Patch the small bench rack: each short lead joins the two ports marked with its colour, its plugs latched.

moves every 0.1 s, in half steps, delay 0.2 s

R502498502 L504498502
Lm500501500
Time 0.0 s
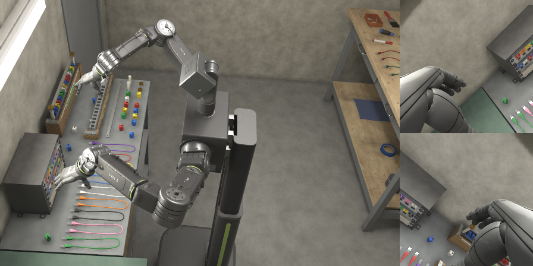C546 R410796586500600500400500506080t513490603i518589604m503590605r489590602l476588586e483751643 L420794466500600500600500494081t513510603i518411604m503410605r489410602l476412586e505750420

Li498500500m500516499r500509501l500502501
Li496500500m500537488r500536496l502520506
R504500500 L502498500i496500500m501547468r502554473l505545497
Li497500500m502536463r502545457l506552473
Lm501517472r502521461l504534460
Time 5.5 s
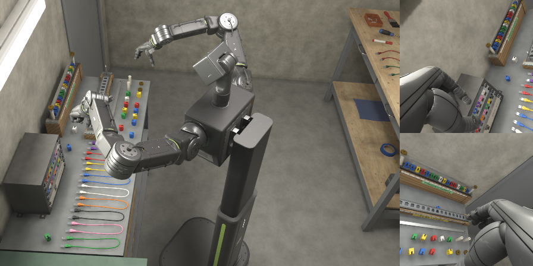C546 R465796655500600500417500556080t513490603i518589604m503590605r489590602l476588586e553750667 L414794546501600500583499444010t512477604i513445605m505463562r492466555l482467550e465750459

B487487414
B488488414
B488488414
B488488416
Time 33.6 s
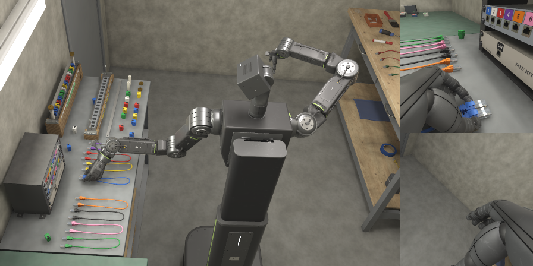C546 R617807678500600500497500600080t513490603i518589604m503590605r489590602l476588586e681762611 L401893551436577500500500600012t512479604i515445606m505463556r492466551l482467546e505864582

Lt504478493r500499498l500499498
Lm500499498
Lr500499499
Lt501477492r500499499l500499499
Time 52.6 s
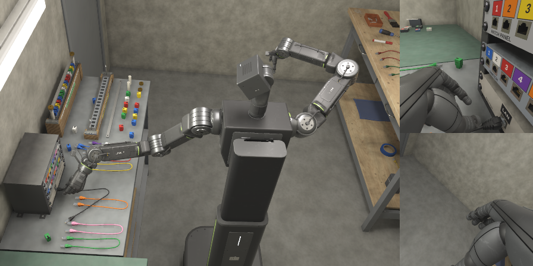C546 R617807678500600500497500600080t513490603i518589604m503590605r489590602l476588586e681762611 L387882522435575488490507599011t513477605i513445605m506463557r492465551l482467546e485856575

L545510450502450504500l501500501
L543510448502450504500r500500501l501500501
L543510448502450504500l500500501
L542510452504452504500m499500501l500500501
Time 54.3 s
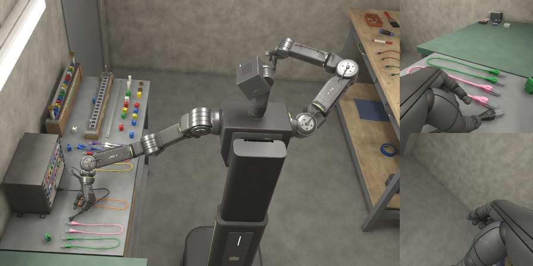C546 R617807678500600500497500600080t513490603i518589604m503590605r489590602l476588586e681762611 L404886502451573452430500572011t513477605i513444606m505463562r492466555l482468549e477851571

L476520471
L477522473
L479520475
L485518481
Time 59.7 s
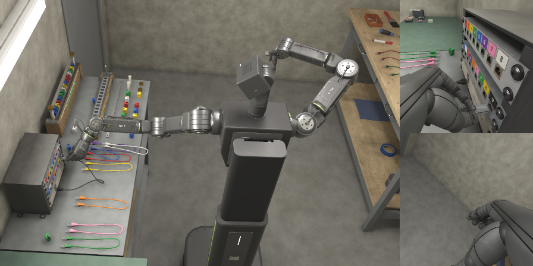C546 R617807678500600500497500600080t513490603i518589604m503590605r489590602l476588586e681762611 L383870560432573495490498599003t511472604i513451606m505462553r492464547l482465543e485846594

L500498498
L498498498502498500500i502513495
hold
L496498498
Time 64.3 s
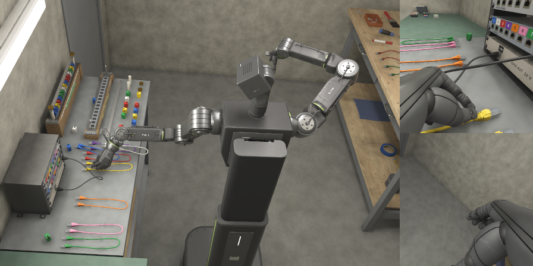C546 R617807678500600500497500600080t513490603i518589604m503590605r489590602l476588586e681762611 L408888564432573496493500600000t512466605i514458605m506463558r492465552l482466547e511858597

Lt500511500i498487501m500500504r500500503l500500502
L500498498i499488500m500500503r500500502
Lt500506500i499493500l500500501
Lr500500501l500500501
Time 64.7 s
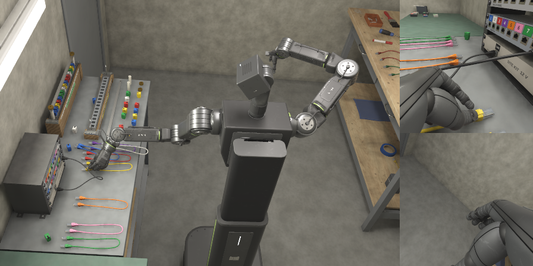C546 R617807678500600500497500600080t513490603i518589604m503590605r489590602l476588586e681762611 L405889564432573495493500600000t512469604i514454605m506464560r492466553l482466547e508858596

hold
L500500498r500501501
L494508498l500501501
L488516499
L486522497
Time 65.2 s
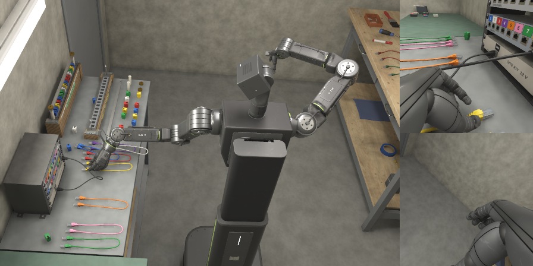C546 R617807678500600500497500600080t513490603i518589604m503590605r489590602l476588586e681762611 L405889564432573495493500600010t512477605i512444606m506463562r492466555l482466549e508858596

L486522497
L490514497
hold
hold
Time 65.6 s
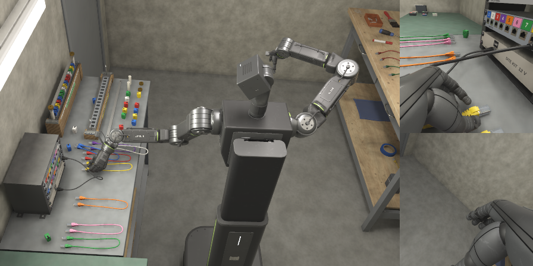C546 R617807678500600500497500600080t513490603i518589604m503590605r489590602l476588586e681762611 L403891564432573495492500600010t512477605i512444606m506463562r492466555l482467550e506858595

Lt500497500i500504500
Lt501494500i501507500
Lt500495500
Lt500495500i501507500
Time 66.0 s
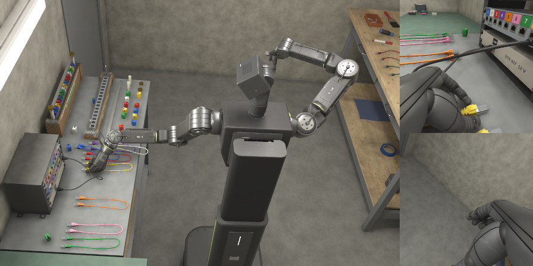C546 R617807678500600500497500600080t513490603i518589604m503590605r489590602l476588586e681762611 L402893564432573495493500600010t512476605i512445606m506463562r492466555l482467550e505858594

Lt500496499i501506498
Lt501488496i502514495m500500498r500499498l501500499
Lt503479491i504520490m500500497r500500497l501500498
Lt503477490i504521490
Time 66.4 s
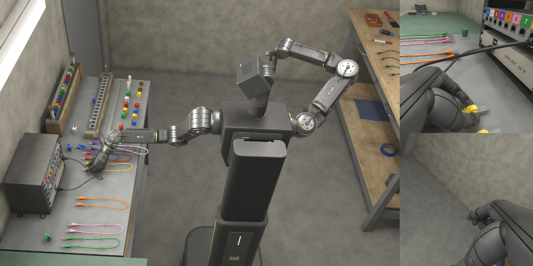C546 R617807678500600500497500600080t513490603i518589604m503590605r489590602l476588586e681762611 L402893564432573495493500600004t512473605i513450607m506463562r492466555l482467550e505858594

L500496498t503476490i505522489m500500497r500500498l501500498
L502484496t502477491i504522490r500500498l500500498
L502470496m500500497r500500498
L506450492500500498500t503477491r500500498l500500498
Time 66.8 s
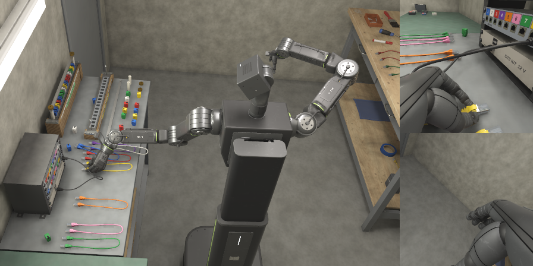C546 R617807678500600500497500600080t513490603i518589604m503590605r489590602l476588586e681762611 L402893564432573495493500600002t513472604i513452605m506463559r492466553l483467548e505858594

L509434487
L513412481500502498500t504478491i504523489m500500498r500500498l500499498
L517396475
L524390463500502498500
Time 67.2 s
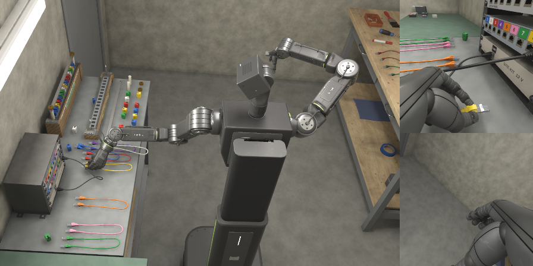C546 R617807678500600500497500600080t513490603i518589604m503590605r489590602l476588586e681762611 L402886563432574495493500600001t512471604i514451606m506463556r492466550l482467546e506857596

L528398452500502496500m500499498r499499498l500499498
L517424445
L497450448500502496500
L458474464
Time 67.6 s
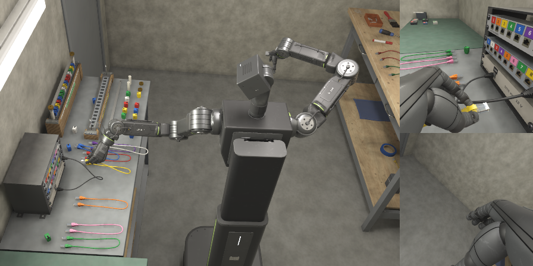C546 R617807678500600500497500600080t513490603i518589604m503590605r489590602l476588586e681762611 L405870559433574496494500600002t513471604i513451606m506463554r492466549l482466544e506854600

L425490484r500499499
L406510497
L406524503
L422532504
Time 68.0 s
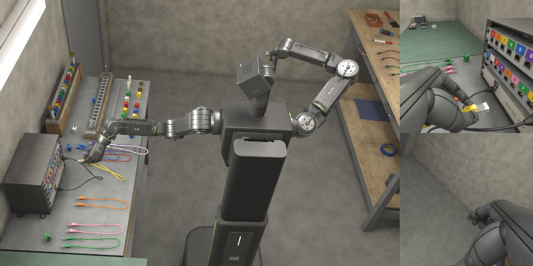C546 R618807678500600500497500600080t513490603i518589604m503590605r489590602l476588586e681762611 L401864552435576496495500600002t513471604i513451606m506462553r491465547l482465543e499852598

L442528503
L466518502
L484508501
hold
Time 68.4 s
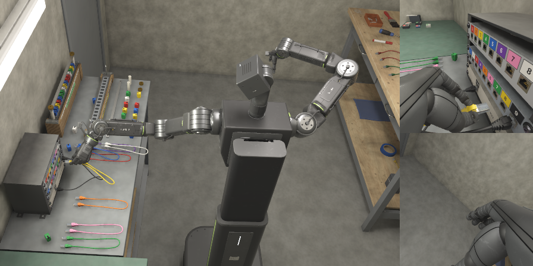C546 R617807678500600500497500600080t513490603i518589604m503590605r489590602l476588586e681762611 L388869553435576496495500600002t513471604i513451606m506462553r491465547l482465543e488849594

hold
hold
hold
hold
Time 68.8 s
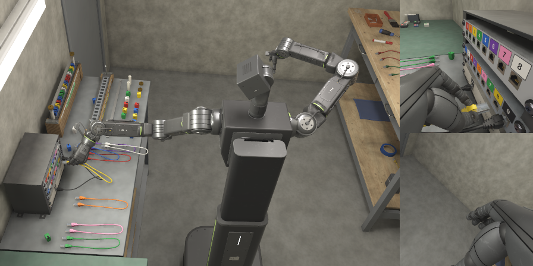C546 R617807678500600500497500600080t513490603i518589604m503590605r489590602l476588586e681762611 L386870554435576496495500600002t513471604i513451606m506462553r491465547l482465543e487849593

hold
L498498498498500500500t503479492i504521491r500499500
L492496496t503482493i504519492
L490496497t503483494i503518493
L490496497t503485495i503517494
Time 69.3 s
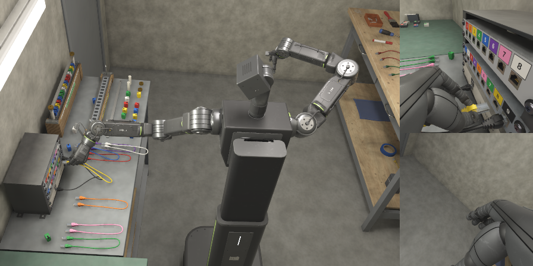C546 R617807678500600500497500600080t513490603i518589604m503590605r489590602l476588586e681762611 L385870554435576496495500600002t513471604i513451606m506462553r491465547l482465543e487849592

L494498498i503516494
Lt502486495i503515494
hold
Lt501486496i502514495
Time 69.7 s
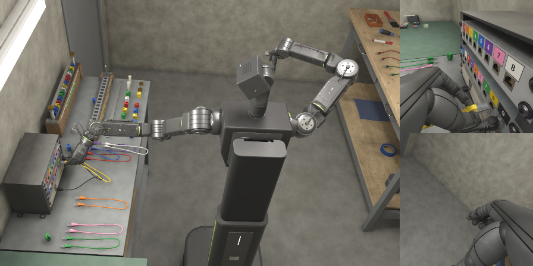C546 R617807678500600500497500600080t513490603i518589604m503590605r489590602l476588586e681762611 L384870553435576496495501600003t513472605i513451606m506462553r492464547l482465543e485848592

Lt501487496
hold
Li502514495
hold
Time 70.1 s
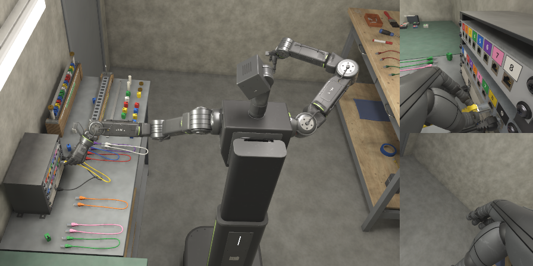C546 R617807678500600500497500600080t513490603i518589604m503590605r489590602l476588586e681762611 L383870553435576496495501600003t513472605i514451606m506462553r492464547l482465543e485848592

Lt502487496i502513495
L502498498498500500500
L500498498
L498498498
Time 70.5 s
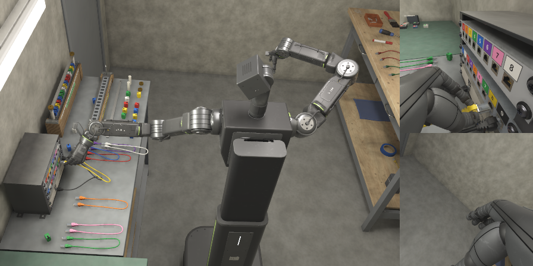C546 R617807678500600500497500600080t513490603i518589604m503590605r489590602l476588586e681762611 L383870553435576496495501600003t513472605i514451606m506462553r492464547l482465543e485848591

L496498498
L496498498
L494498498
L492498498
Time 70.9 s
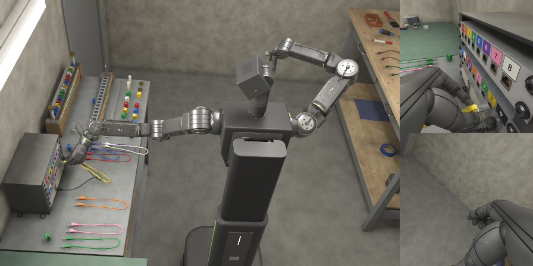C546 R617807678500600500497500600080t513490603i518589604m503590605r489590602l476588586e681762611 L383870553435576495495502600003t513472605i514451606m506462553r492464547l482465543e485848591

L490496499500502500500
L490496499
hold
hold
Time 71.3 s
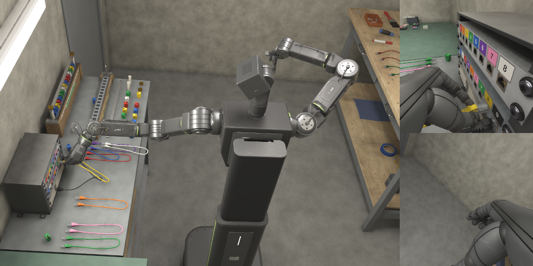C546 R617807678500600500497500600080t513490603i518589604m503590605r489590602l476588586e681762611 L382870553435576495495502600003t513472605i514451606m506462553r492464547l482465543e483847590

L500498498
hold
hold
hold
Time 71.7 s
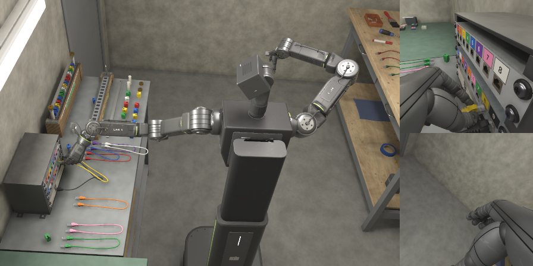C546 R617807678500600500497500600080t513490603i518589604m503590605r489590602l476588586e681762611 L380869553435576495496502600002t513472605i514451606m506462553r492464547l482465543e483847590

hold
Lt503484494i502517493
L498498498t504479491i503522490
L496498498t504478491i503523489
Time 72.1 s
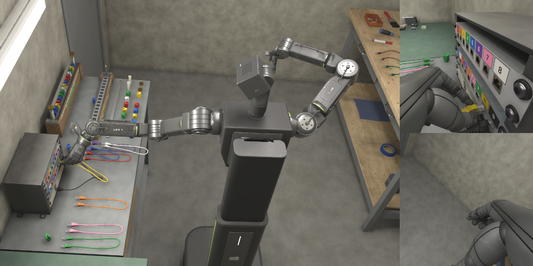C546 R617807678500600500497500600080t513490603i518589604m503590605r489590602l476588586e681762611 L380869553435576495496502600003t513472605i514451606m506462553r492464547l482465543e483847590

L492498498i504523489
L490498499
L488498499
L488498499
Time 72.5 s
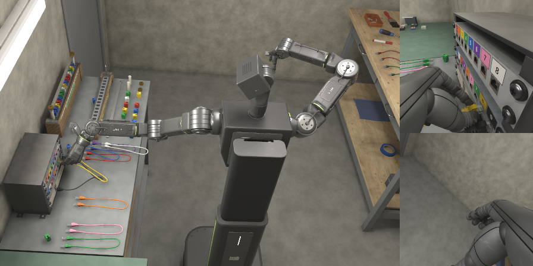C546 R617807678500600500497500600080t513490603i518589604m503590605r489590602l476588586e681762611 L379869553435576495496502600002t513471604i513451606m506462553r492464547l482465543e482846590

hold
hold
L498500498
L502500498
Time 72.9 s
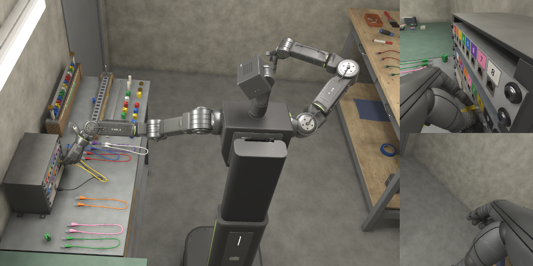C546 R618808678500600500497500600080t513490603i518589604m503590605r489590602l476588586e681762611 L379869553435576496496502600001t511471604i513451606m506462553r492464547l482465543e481845589

L506500500
L508500500
hold
hold
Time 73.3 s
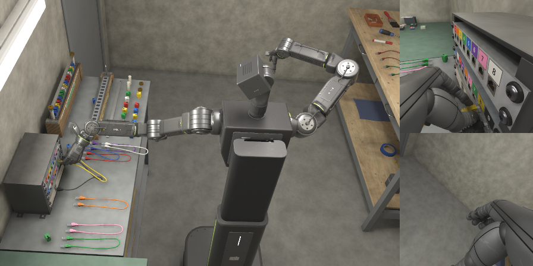C546 R617807678500600500497500600080t513490603i518589604m503590605r489590602l476588586e681762611 L379869553435576496496502600002t513471604i513451606m506462553r492464547l482465543e481846589

hold
L508494500t503482493i503519492
L514486499t501493498i501507498
L522476499t499500500i499500500
L532466494
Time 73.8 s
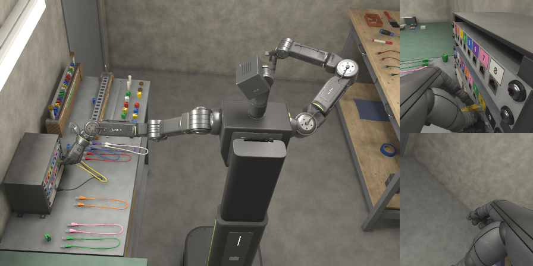C546 R617807678500600500497500600080t513490603i518589604m503590605r489590602l476588586e681762611 L379870553435576496496502600002t515471604i517451606m506462553r492464547l482465543e482846590

L547466481t499501500i499500500
L554478463500500502500t500504500i499495500m500500502r500500501l500500501
L561498443500502502500t500506500i499493499m500499503r500503503l500501504
L566514426502502502500i499495499m500500504r500502505
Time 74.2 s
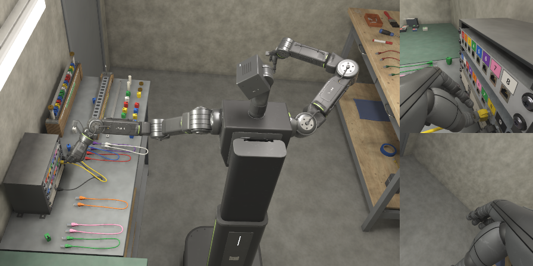C546 R618808678500600500497500600080t513490603i518589604m503590605r489590602l476588586e681762611 L384865552435575496496502600003t513472605i514450606m506462553r492464547l482465543e485847592

L574536420502502502500t499503500m500503505r500501503l500501502
L578554416502502502500m500502504r500500502l501502503
L578566418m499500504r500500502l501501503
L576572420500502504500m499499503
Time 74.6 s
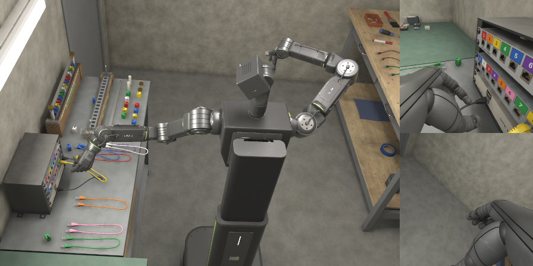C546 R617807678500600500497500600080t513490603i518589604m503590605r489590602l476588586e681762611 L393867543434575497497501600010t513477604i513445605m506463557r492466551l482466546e491852592

L570570426r500500502
L563566433r500500502l500500501
L551554443500500502500
L540542456r500500502
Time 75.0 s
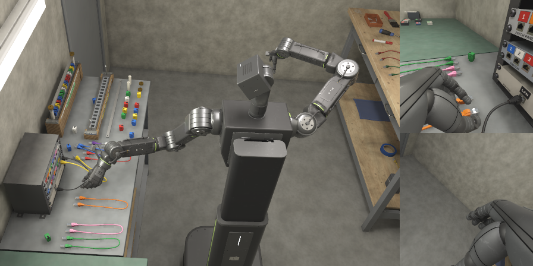C546 R617807678500600500497500600080t513490603i518589604m503590605r489590602l476588586e681762611 L406879530432573499499500600011t513477605i513444605m505463562r492466553l482467549e501860588

L527526473
hold
hold
L502502496
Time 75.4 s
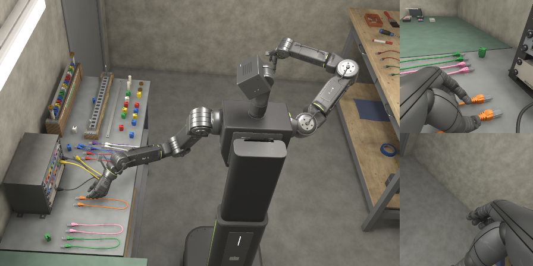C546 R617807678500600500497500600080t513490603i518589604m503590605r489590602l476588586e681762611 L412886523432573499499500600011t512477605i513444605m505463562r492466555l482468550e507864583

hold
hold
hold
L502498498
L496502498
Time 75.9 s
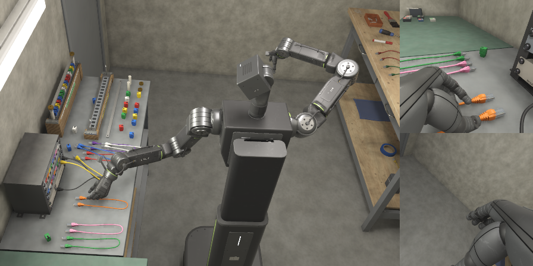C546 R617807678500600500497500600080t513490603i518589604m503590605r489590602l476588586e681762611 L412886523432573499499501600011t512477605i513444605m505463562r492466556l482468550e508864583

L486508499
L474514499
L466520498502502500500
L464522498
L468522498
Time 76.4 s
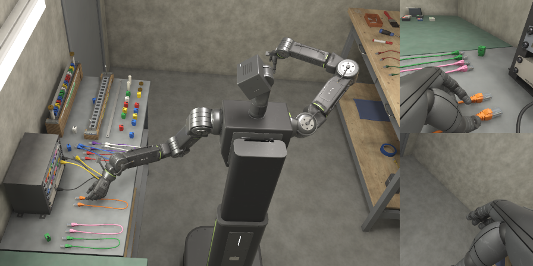C546 R617807678500600500497500600080t513490603i518589604m503590605r489590602l476588586e681762611 L411887523432573499499500600011t512477605i513444605m505463562r492466556l482468550e506864583

L474520499
L480516499
L488512499
hold
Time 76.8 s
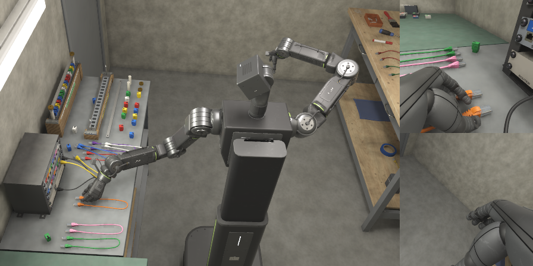C546 R617807678500600500497500600080t513490603i518589604m503590605r489590602l476588586e681762611 L405891523432573500500500600011t512477605i513444605m505463562r492466556l482468550e502863581

hold
hold
Lt500495500i500505500
hold
Lt500495500i500505500
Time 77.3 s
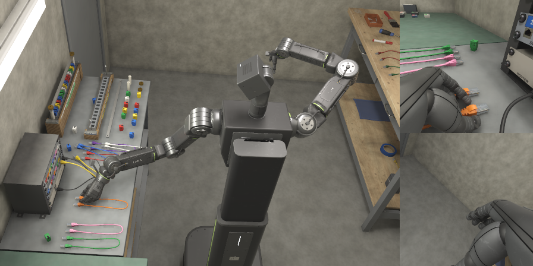C546 R617807678500600500497500600080t513490603i518589604m503590605r489590602l476588586e681762611 L403893523432573500500500600011t512477605i513444605m505463562r492466556l482468550e501863580

Lt500495500i501505500
Lt500499500i500503500
Lt501492497i502509497r500500499
Lt502484494i503516493m500500497r500500497l500499498
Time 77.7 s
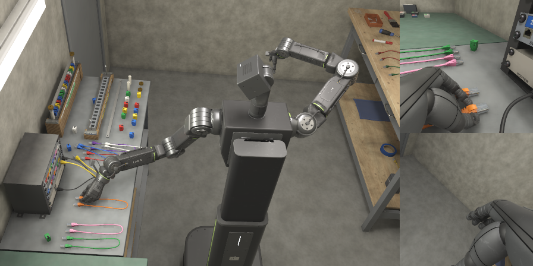C546 R617807678500600500497500600080t513490603i518589604m503590605r489590602l476588586e681762611 L403893523432573500500500600004t513473605i513449606m505463562r492466556l482468550e501863580

Lt503478491i504521490l501500498
L502494498l501500498
L502480500t503478491m500500497r500500498l501499498
L506466506r500500498l501500498
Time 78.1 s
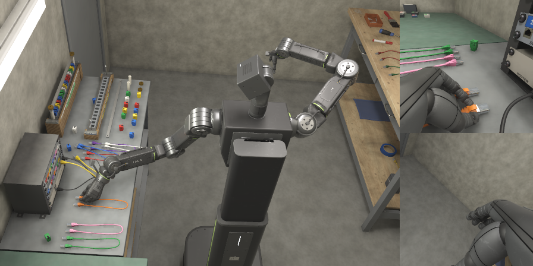C546 R617807678500600500497500600080t513490603i518589604m503590605r489590602l476588586e681762611 L403893523432573500500500600002t513472604i514451605m505463561r492466554l482467549e501863580

L511452513m500500497r500500498l500500498
L519438523500498498500
L526422533500496498500m500500498r500500498l500500498e510488540
L530406540500494496500
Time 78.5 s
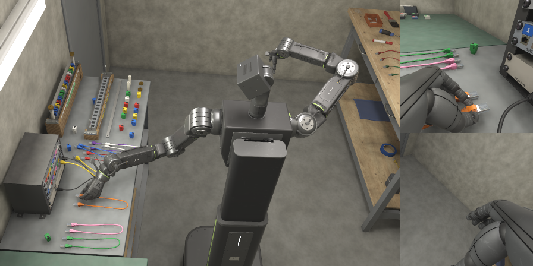C546 R617807678500600500497500600080t513490603i518589604m503590605r489590602l476588586e681762611 L404889524432573500500500600002t513471604i513451605m505463557r492466551l483467546e501862582

L535396548m500500498r500500498
L519398549500494496500
L488412545
L450442533500496498500m500499498r500499499l500499499
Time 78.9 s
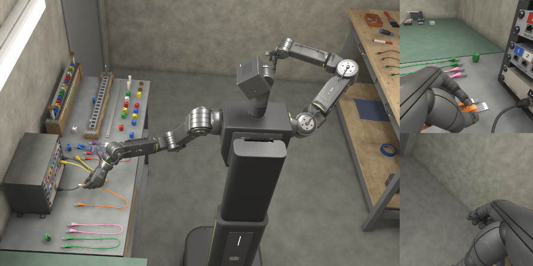C546 R617807678500600500497500600080t513490603i518589604m503590605r489590602l476588586e681762611 L408875530433574498497500600002t513471604i513451605m505463555r492467549l482467544e502860589

L417480516
L402510501
L402524493
L417528490r499499499l500499500
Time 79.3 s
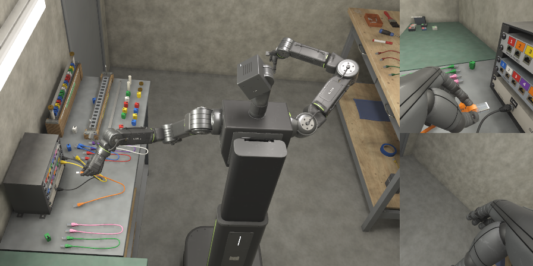C546 R618808678500600500497500600080t513490603i518589604m503590605r489590602l476588586e681762611 L403865536434575496495500600002t513471604i513451605m505462553r492466548l482466543e496854593

L436522493
L456516494
hold
hold
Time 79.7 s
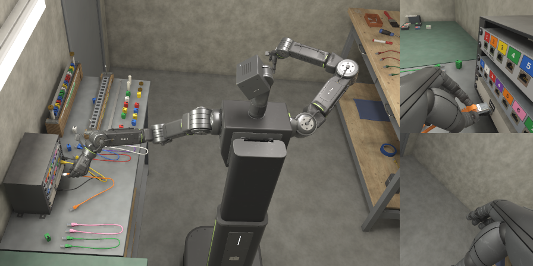C546 R617807678500600500497500600080t513490603i518589604m503590605r489590602l476588586e681762611 L389869535435576496495500600002t513471604i513451605m505462553r491465547l482465543e486851588

L498500498
hold
hold
hold
